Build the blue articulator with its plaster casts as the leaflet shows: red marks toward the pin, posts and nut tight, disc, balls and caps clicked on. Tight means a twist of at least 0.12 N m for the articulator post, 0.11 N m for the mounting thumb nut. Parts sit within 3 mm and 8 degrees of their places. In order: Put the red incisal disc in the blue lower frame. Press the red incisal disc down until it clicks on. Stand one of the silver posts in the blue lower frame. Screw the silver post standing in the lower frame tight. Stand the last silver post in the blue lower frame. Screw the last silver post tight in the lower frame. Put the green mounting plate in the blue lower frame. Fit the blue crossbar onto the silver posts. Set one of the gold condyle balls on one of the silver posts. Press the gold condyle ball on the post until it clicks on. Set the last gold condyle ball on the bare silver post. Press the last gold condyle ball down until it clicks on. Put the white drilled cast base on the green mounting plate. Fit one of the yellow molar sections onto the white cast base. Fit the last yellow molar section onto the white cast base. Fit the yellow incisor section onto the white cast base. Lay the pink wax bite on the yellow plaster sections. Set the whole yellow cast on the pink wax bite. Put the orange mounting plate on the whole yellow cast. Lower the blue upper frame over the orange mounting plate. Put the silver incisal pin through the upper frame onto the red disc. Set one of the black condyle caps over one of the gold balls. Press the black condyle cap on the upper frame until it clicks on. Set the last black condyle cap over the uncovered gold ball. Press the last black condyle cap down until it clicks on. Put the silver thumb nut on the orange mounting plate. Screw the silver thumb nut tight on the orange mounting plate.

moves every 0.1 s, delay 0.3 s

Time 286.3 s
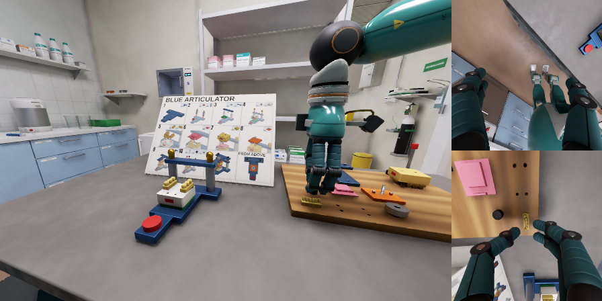C514 R546533320501600501474501404020t500481646i512518647m488518647e614458296 L419491269500600500591500541126t500575645i512426647m488426647e379446207 E476514

hold
hold
hold
hold
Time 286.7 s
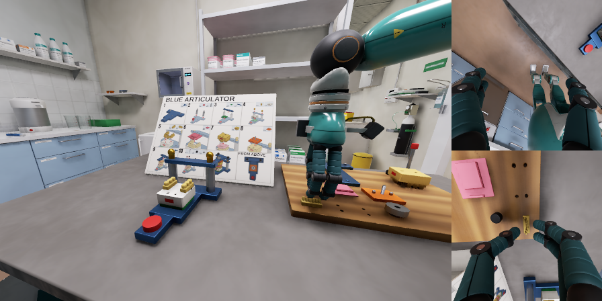C514 R546535320501600500474501404020t500481646i512518647m488518647e614459296 L419491269500600500591500541126t500575645i512426647m488426647e379446207 E476514

hold
R499506500t500502499i500497499m500498499
R499512501t500505498i500494498m500495498
R499512500t500501499i500498499m500498499
R500508500t500503499i500497499m500497499
R500505500t500504499i500497499m500497499
hold
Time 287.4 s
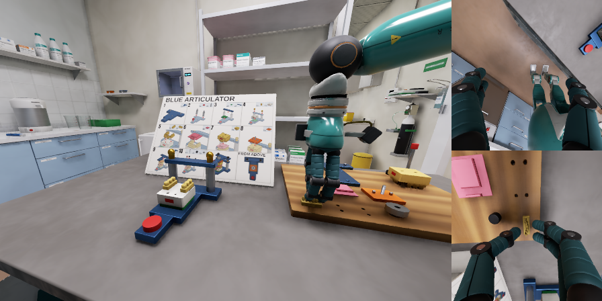C514 R546537320501600500474501403016t500483645i512516646m488516646e614460297 L419491269500600500591500541126t500575645i512426647m488426647e379446207 E476514

R500501500m500498500
Rt500496502i500504502m500503502
hold
Ri500503501
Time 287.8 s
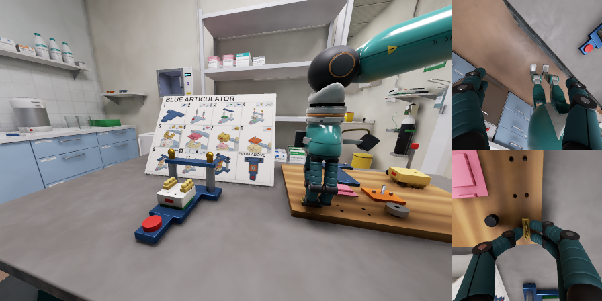C514 R546540320501600500474501403009t500487643i512512645m488513645e614461297 L419491269500600500591500541126t500575645i512426647m488426647e379446207 E476514

Rt500503501i500496500m500496500
Ri500495500m500495500
Rt500505500i500495500m500495500
Rt500506500i500495500m500495500
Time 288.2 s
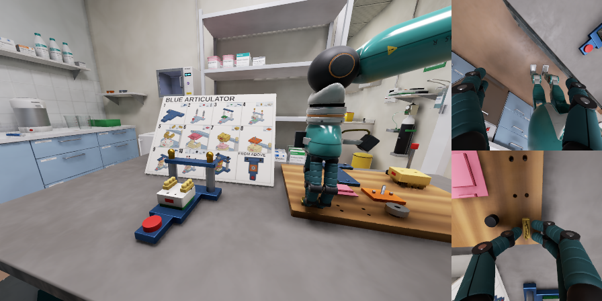C514 R546540320501600500474501403015t500483645i512515647m488515647e614461297 L419491269500600500591500541126t500575645i512426647m488426647e379446207 E476514

Rt500506500i500495500m500495500
Rt500502499i500498499m500498499
Rt500505497i500496498m500496498
Rt500506496i500495497
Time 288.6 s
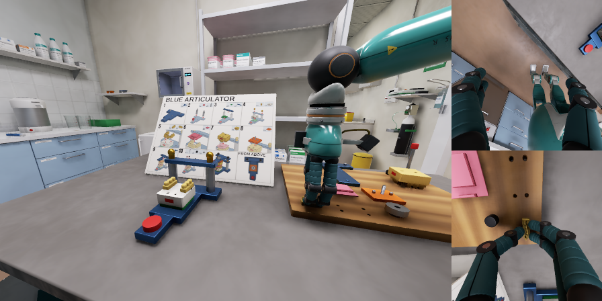C514 R546540320501600500474501403005t500488646i512510647m488510647e614461297 L419491269500600500591500541126t500575645i512426647m488426647e379446207 E476514

Rt500507497i500494498m500495498
hold
hold
R500497500
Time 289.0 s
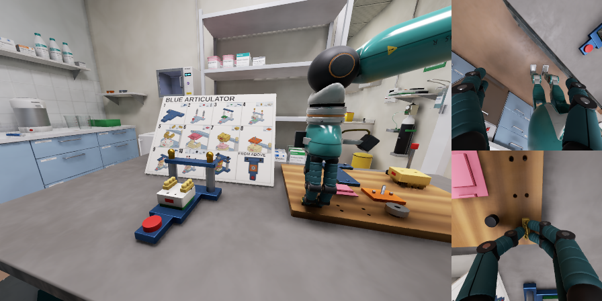C514 R546540320501600500474501403004t500489645i512510647m488510647e614461297 L419491269500600500591500541126t500575645i512426647m488426647e379446207 E476514

R500492500
R498484500
R493478500
R478478500e486496511
R461481500e471500522
